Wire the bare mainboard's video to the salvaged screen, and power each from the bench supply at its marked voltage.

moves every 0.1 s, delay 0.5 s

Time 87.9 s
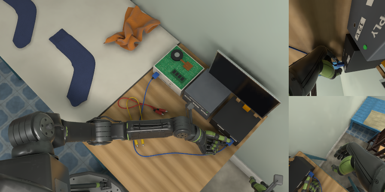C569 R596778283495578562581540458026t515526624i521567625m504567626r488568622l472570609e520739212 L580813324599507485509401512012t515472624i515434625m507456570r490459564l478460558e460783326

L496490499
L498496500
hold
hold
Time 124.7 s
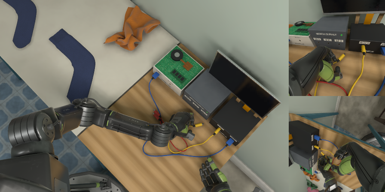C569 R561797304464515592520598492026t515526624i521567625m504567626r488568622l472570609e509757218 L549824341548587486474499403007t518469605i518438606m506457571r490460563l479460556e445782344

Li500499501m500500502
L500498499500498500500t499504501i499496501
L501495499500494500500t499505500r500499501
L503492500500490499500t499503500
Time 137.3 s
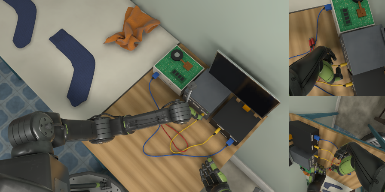C569 R561797304464515592520598492026t515526624i521567625m504567626r488568622l472570609e509758217 L550805349571571494560436452014t518473607i517432608m507457574r490459564l478460559e462782328

hold
Lt513493502i499491505m499499506r500500501
Lt534478500i500469510m498490531r499500517l501502505
Lt545459490i502445502m497447550r496473548l497493528
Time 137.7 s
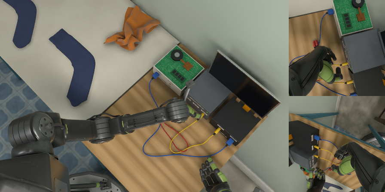C569 R561797304464515592520598492026t515526624i521567625m504567626r488568622l472570609e509757218 L549801349570571494560436452014t518473607i517432608m507457574r490460566l479460559e462782328

Lt534447476i508439485m498404528r492421545l487458544
Lt508446467i509459480m500405493r494403513l479422522
L499499499t491461473i507483486m501445476r497430485l483429497
Lt493482484i503498497m501489492l496460482
Lt494497499i498508508m500508506r500492493l500489491
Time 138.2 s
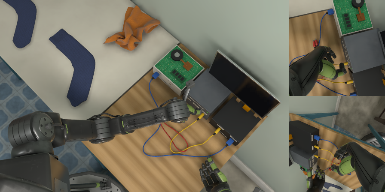C569 R561797304464515592520598492026t515526624i521567625m504567626r488568622l472570609e509758218 L549801349570571494560436452014t543460609i516410617m505453597r490461578l480463564e462782328

Lt496514511i491536523m499547520r500520512l502504503
Lt488529515i491569524m500588499r503567515l506537516
Lt477541509i495576513m502586466r506593482l514572499
Lt469543497i500550501m503551453r506572453l516568467
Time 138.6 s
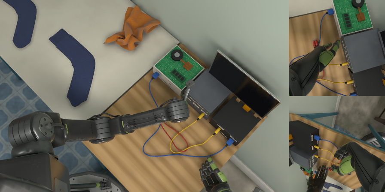C569 R561797304464515592520598492026t515526624i521567625m504567626r488568622l472570609e509758218 L549801349570571494560436452029t562399574i526360601m504350606r483363605l459386593e462782328

Lt476530496r503530456l505539460
Lt488514496i500505499r501505480
Lt495504498i500502500m500501494r501501493l503500493
L499499499501501500500t497502497i500502499r500499495l502499495
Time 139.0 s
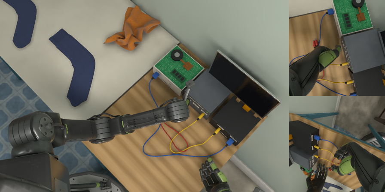C569 R561797304464515592520598492026t515526624i521567625m504567626r488568622l472570609e509758218 L549802349570571494560436452000t551418587i516414628m503426619r485410620l465406603e462782328

L495499500503504501500i501504499l501499496
L491499501505508503500i500503499
L487499502508511504500
L484500502509514505500e486501517
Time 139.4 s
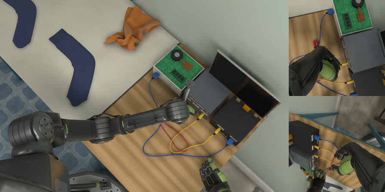C569 R561797304464515592520598492026t515526624i521567625m504567626r488568622l472570609e509758218 L549802349570571494560436452000t524454583i517447626m506456578r490461570l476462564e462782328

L483501502510516505500
L483500502510516505500i500501500
L484500501510515505500
L484501501510515505500i500501500
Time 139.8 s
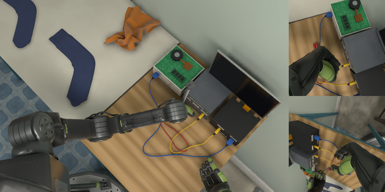C569 R561797304464515592520598492026t515526624i521567625m504567626r488568622l472570609e509758218 L546802349568573492557440444000t521455580i517452625m506456574r490460566l478461559e460782330

L484501501510516505500i500499500
L483500502510516504500
L483500501511515503500i500499500
L483500501511515502500e478495519
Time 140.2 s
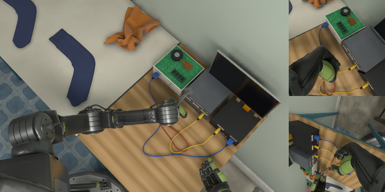C569 R561797304464515592520598492026t515526624i521567625m504567626r488568622l472570609e509757218 L539803350560579488546454424000t521455580i517452625m506456574r490460566l478461559e453783337

L483501501511516502500
L483501501511516502500
L483501501511515501500i500498501
L483500500511515500500
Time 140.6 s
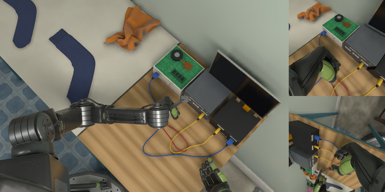C569 R561797304464515592520598492026t515526624i521567625m504567626r488568622l472570609e509757218 L532803351551585487529469409000t521456580i518454624m506456574r490460566l478461559e445783343

L483500500511516500500
L483501501511516500500
L483503501511515500500e476484520
L484506501510513500500e479484517
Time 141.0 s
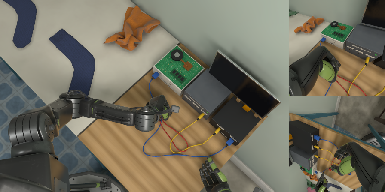C569 R561797304464515592520598492026t515526624i521567625m504567626r488568622l472570609e509757218 L525805352546588490507485401000t521456580i518454624m506456574r490460566l478461559e435780351

L490512500506508500500
L496515499502504500500
L499511498
hold
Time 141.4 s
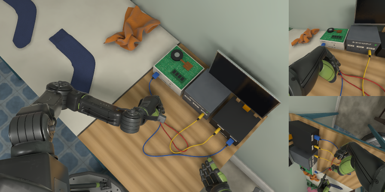C569 R561797304464515592520598492026t515526624i521567625m504567626r488568622l472570609e510757218 L517806353544590494484501401000t521456580i518452625m506456574r490460566l478461559e423776358

hold
hold
L499504500
L500511500
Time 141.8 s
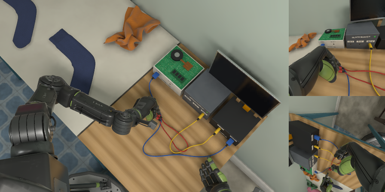C569 R561797304464515592520598492026t515526624i521567625m504567626r488568622l472570609e510757218 L514811353543590496473509404000t521456580i518452625m506456574r490460566l478461559e416772362

L500515500
L499513500
L497510501
L496507503
L495507504i499497501
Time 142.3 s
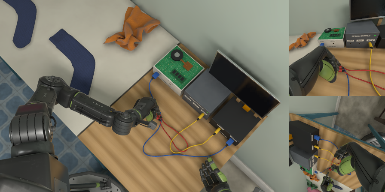C569 R561797304464515592520598492026t515526624i521567625m504567626r488568622l472570609e510757218 L514812353543590496474509404000t521456580i518452625m506456574r490460566l478461559e416772362

L494507505
L495505505i499496501e497496504
L494503504e497495504
L494504503i499497501e497497502
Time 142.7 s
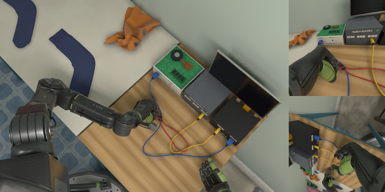C569 R561797304464515592520598492026t515526624i521567625m504567626r488568622l472570609e510757218 L514818354543590496473509404000t521456580i518455624m506456574r490460566l478461559e415773360

L494505503e497498501
hold
L495505501i499494502
hold
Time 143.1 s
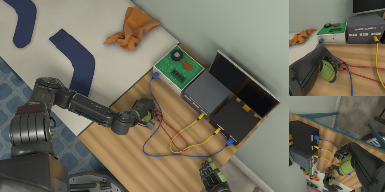C569 R561797304464515592520598492026t515526624i521567625m504567626r488568622l472570609e510757218 L512820356543590496473509404000t521456580i518455624m506456574r490460566l478461559e413772361

Li498492502
hold
L499504498
L501502495
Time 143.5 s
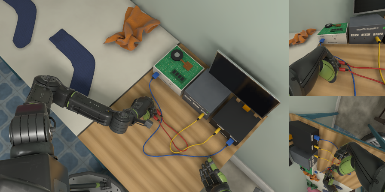C569 R561797303464515592520598492026t515526624i521567625m504567626r488568622l472570609e510757218 L511820357544590496473509404000t521456580i518456623m506456574r490460566l478461559e412771362

L502501491
L502500488i498492502
L498500487i498492502
L492500486
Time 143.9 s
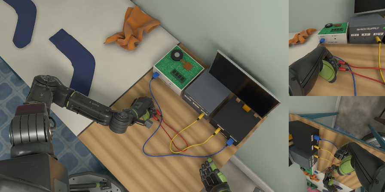C569 R561797304464515592520598492026t515526624i521567625m504567626r488568622l472570609e510757218 L511820357544590496473509404000t521456580i518456623m506456574r490460566l478461559e412771362

L489497487
L490491490i499497501
L493480497i500501500e499493507
L494471504i500503499e500488513
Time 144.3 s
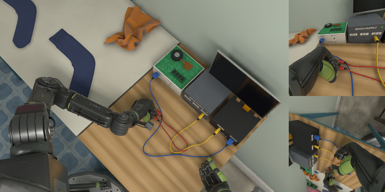C569 R561797304464515592520598492026t515526624i521567625m504567626r488568622l472570609e510757218 L511820355543590497474509404000t521456580i517451625m506456574r490460566l478461559e413773361

L493464509i501505499e498483517
L491462512e496479519
L491467511e496480517
L493475508e497484513
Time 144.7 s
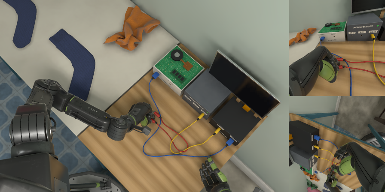C569 R561797304464515592520598492026t515526624i521567625m504567626r488568622l472570609e510757218 L509818350543590496474509404000t521456580i516448626m506456574r490460566l478461559e411773359

L496485504
L498493501
hold
hold
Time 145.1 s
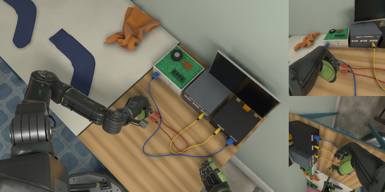C569 R561797304464515592520598492026t515526624i521567625m504567626r488568622l472570609e510757218 L506805354543590496474509404000t521456580i517452624m506456574r490460566l478461559e410766366

hold
hold
B500500502
B500500511
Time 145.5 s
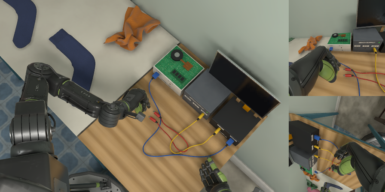C569 R561797304464515592520598492026t515526624i521567625m504567626r488568622l472570609e510757218 L504798356543590496474508404000t521456580i518453624m506456574r490460566l478461559e409762370

B500500526
B500500543
B500500556
B500500565
B500500569
B500500568
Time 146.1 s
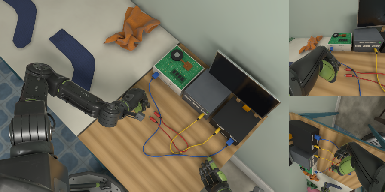C569 R561797305463515592520598492026t515526624i521567625m504567626r488568622l472570609e510757219 L503798357543590497475509404000t521456580i518453624m506456574r490460566l478461559e407762370

B500500562
B500500553
B500500540
L500499499 B500500524
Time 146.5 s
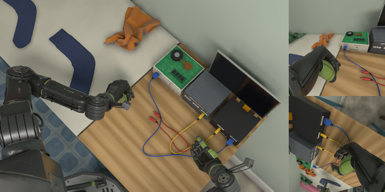C569 R551797326449515585521598495026t515526624i521567625m504567626r488568622l472570609e514757232 L485798368543590503490508401000t521456580i518453624m506456574r490460566l478461559e389762365

hold
hold
hold
hold
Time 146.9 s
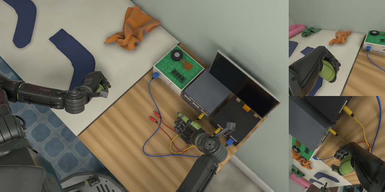C569 R535797348434515574522598499026t515526624i521567625m504567626r488568622l472570609e516757249 L463798377542590511509508401000t521456580i518453624m506456574r490460566l478461559e369762357

hold
hold
R500499498 L501499498 B500500501
R501499496 L502499498 B500500502
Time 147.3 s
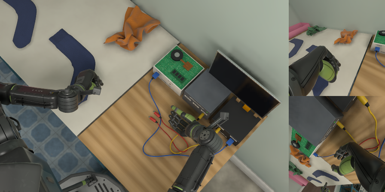C569 R531797352431515571522598500026t515526624i521567625m504567626r488568622l472570609e516757253 L458798379541590513513508401000t521456580i518453624m506456574r490460566l478461559e365762354

R503498495500501500500 L503498498500501500500 B500500504
R504498494 L505498498 B500500506
R504499493500502500500 L506499497500502500500 B500500508
R505499491500502500500 L508499496500502500500 B500500509
R507499490500502500500 L509498496500502500500 B500500511
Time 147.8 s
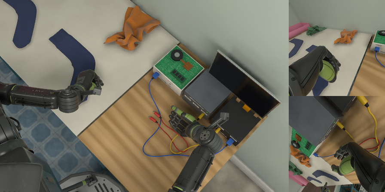C569 R531797352431515571522598500026t515526624i521567625m504567626r488568622l472570609e516757253 L458798379541590513513508401000t521456580i518453624m506456574r490460566l478461559e365762354

R508498489501502500500 L510498496500502500500 B500500512
R508499488501503500500 L512499496501503500500 B500500514
R509499487500503500500 L513499495501504500500 B500500515
R511498486500503500500 L514499495500504500500 B500500517
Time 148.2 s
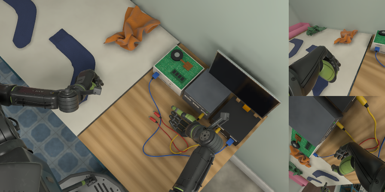C569 R531797352431515571522598500026t515526624i521567625m504567626r488568622l472570609e517758252 L458798379541590513513508401000t521456580i518453624m506456574r490460566l478461559e365763353

R512498484500504500500 L515499494500503500500 B500500518
R512499483500504500500 L516498494500503500500 B500500519
R513499483500504500500 L517498494500504500500 B500500521
R513499482500504500500 L518499494500505499500 B500500522
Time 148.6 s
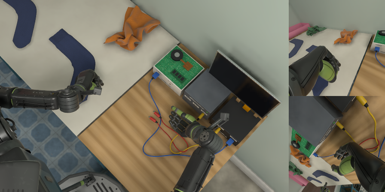C569 R531797352431515571522598500026t515526624i521567625m504567626r488568622l472570609e519761251 L458798379541590513513509401000t521456580i518453624m506456574r490460566l478461559e365766351

R513499481501504500500 L519499493500505499500e515505503 B500500522
R514499481501505500500 L519498493500504500500 B500500522
R515499481500505501500 L520498493500504500500 B500500523
R516498480500504500500 L521499493501505500500 B500500524
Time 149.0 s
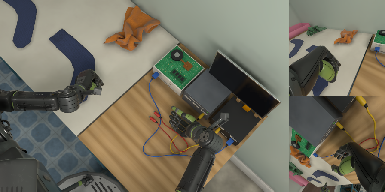C569 R531797352431515571522598500026t515526624i521567625m504567626r488568622l472570609e521763250 L458798379541590513513508401000t521456580i518453624m506456574r490460566l478461559e366769348

R515499480500504500500 L521499493501505500500 B500500525
R515499480500505500500 L520499493500505500500 B500500525
R515499480500505500500 L520499493500505500500 B500500525
R516498480501505500500e507501480 L521499493500505500500 B500500524
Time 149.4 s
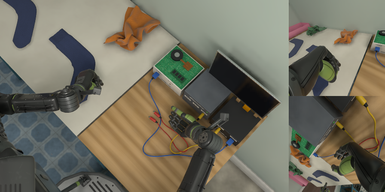C569 R531797352432515571522598500026t515526624i521567625m504567626r488568622l472570609e523766248 L458798379541590513513508401000t521456580i518453624m506456574r490460566l478461559e366772345

R515499480501505500500 L521498493500505500500 B500500524
R515499480500505500500 L520498493500505500500 B500500524
R514499481500504500500 L519499493500505500500e515502504 B500500524
R514498482500504500500 L519499494500504499500e515502504 B500500523
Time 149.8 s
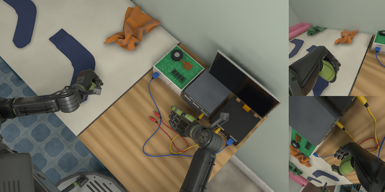C569 R531797352431515571522598500026t515526624i521567625m504567626r488568622l472570609e525768248 L458798379541590513513509401000t521456580i518453624m506456574r490460566l478461559e366775341

R513499482500504501500 L519499494500504499500e515502503 B500500522
R513499482500504500500 L518499494500504500500 B500500522
R513499483500504500500 L517499495500504500500 B500500521
R512499485500504500500 L516499494500504500500 B500500520
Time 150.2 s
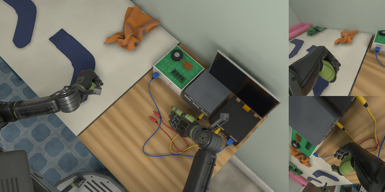C569 R531797352431515571522598500026t515526624i521567625m504567626r488568622l472570609e529769246 L458798379541590513513509401000t521456580i518453624m506456574r490460566l478461559e367777338

R511499486500504500500 L515499495500504500500 B500500518
R510499486501503500500 L514499495500504500500 B500500517
R510499487500503500500 L512499495500503500500 B500500516
R509498488500503500500 L511499496500503499500 B500500515
